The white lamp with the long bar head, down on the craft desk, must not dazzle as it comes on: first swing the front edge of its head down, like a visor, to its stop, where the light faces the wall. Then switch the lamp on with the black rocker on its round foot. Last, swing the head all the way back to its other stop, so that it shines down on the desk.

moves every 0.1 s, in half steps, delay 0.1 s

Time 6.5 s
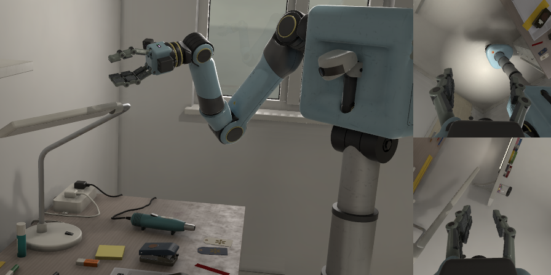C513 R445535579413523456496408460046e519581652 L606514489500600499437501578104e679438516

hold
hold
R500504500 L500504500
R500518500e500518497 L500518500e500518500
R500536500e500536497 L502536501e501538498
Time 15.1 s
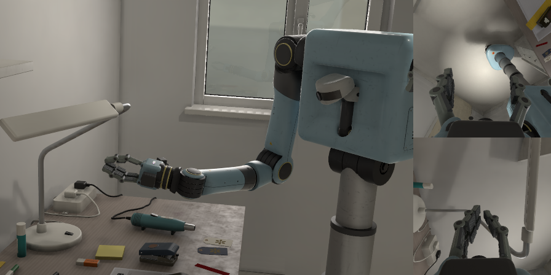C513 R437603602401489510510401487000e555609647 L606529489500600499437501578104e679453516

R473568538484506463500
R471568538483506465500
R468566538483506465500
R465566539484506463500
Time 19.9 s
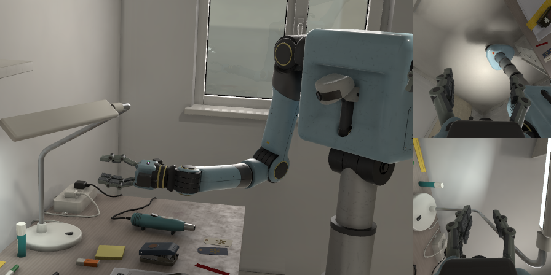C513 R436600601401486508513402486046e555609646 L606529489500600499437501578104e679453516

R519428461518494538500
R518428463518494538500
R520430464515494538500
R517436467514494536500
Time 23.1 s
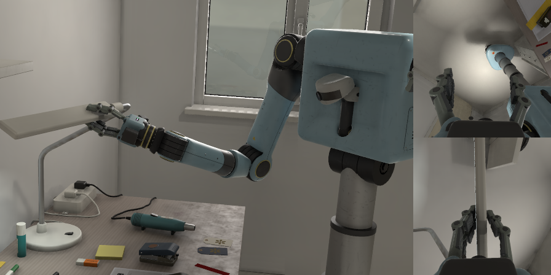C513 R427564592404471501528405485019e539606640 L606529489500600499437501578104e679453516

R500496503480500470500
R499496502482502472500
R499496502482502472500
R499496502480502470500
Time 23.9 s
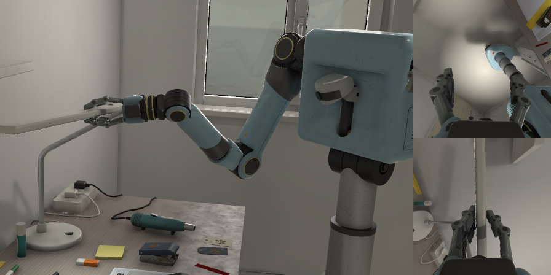C513 R427564592402519502481402509019e527601635 L606529489500600499437501578104e679453516

R499494502480502470500
R500494500482502469500
R502494501483502470500
R502494501483502473500
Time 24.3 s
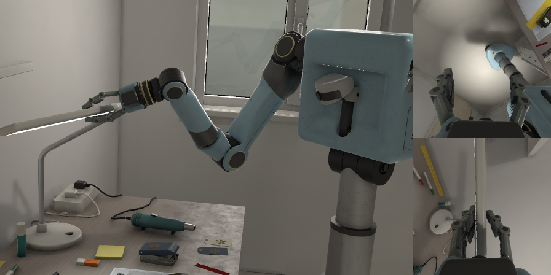C513 R427565592409542498459411520019e517595635 L606529489500600499437501578104e679453516

R502494501487502478500
R502494501492502488500
hold
hold
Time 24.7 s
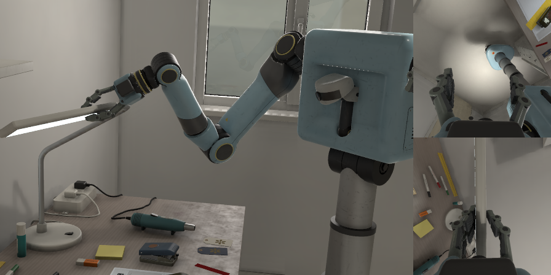C513 R427565592415553496448419526019e512592636 L606529489500600499437501578104e679453516

hold
R502494501497502500527
hold
hold
hold
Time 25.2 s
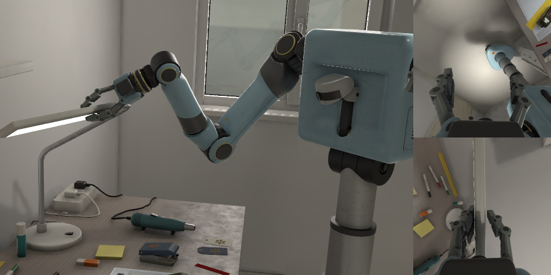C513 R427564592415553496448419527032e511591635 L606529489500600499437501578104e679453516

R500502500498500499500
hold
R515492497502500501540
R539476491503500505540
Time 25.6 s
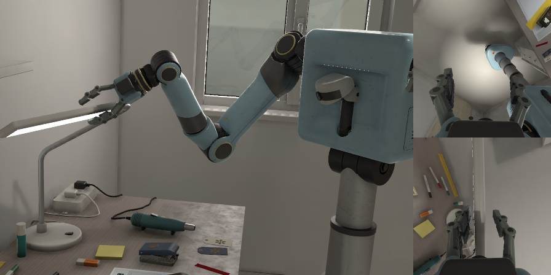C513 R427564592416553496448419527046e512592635 L606529489500600499437501578104e679453516

R562460482504500508540
R574450474504500508540
R575448467505500507534
R566452459
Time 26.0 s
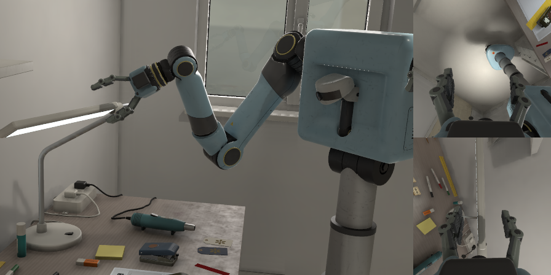C513 R440555588413549496452416525091e521595618 L606529489500600499437501578104e679453516

R553460458
R541466464502502501500
R526478475
R512488489
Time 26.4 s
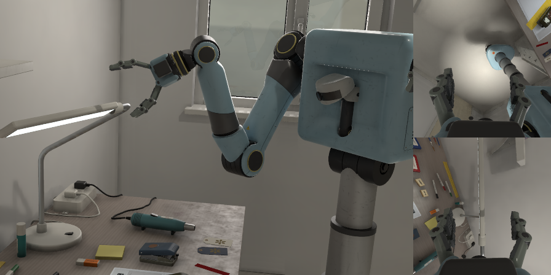C513 R451548581412548497453415524104e532592598 L606529489500600499437501578104e679453516

hold
hold
hold
hold
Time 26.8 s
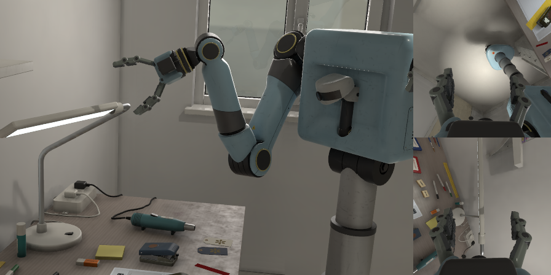C513 R451547580412548498453415524104e533591597 L606529489500600499437501578104e679453516

hold
hold
hold
hold
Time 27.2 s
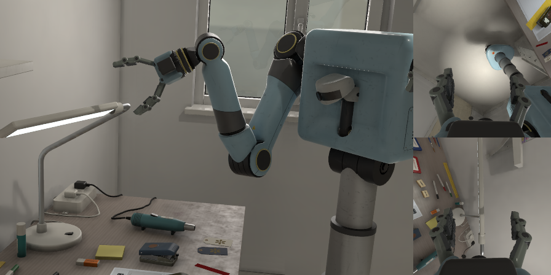C513 R452547580412548498453415524104e533591597 L606529489500600499437501578104e679453516

hold
hold
hold
hold
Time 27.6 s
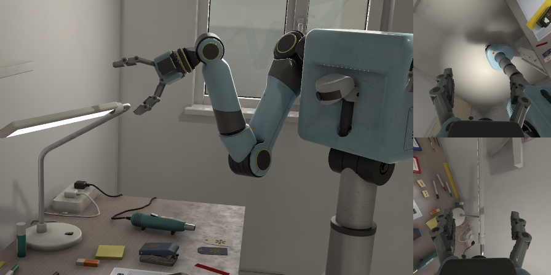C513 R452547580412548498453415524104e533591597 L606529489500600499437501578104e679453516

hold
hold
hold
hold
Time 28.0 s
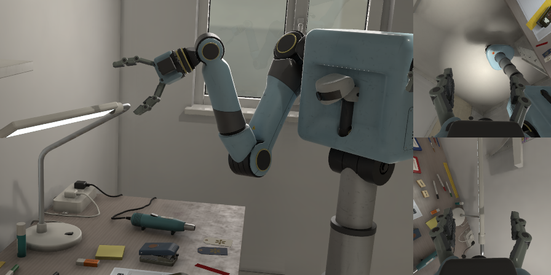C513 R452547580412548498453415524104e533591597 L606529489500600499437501578104e679453516

done
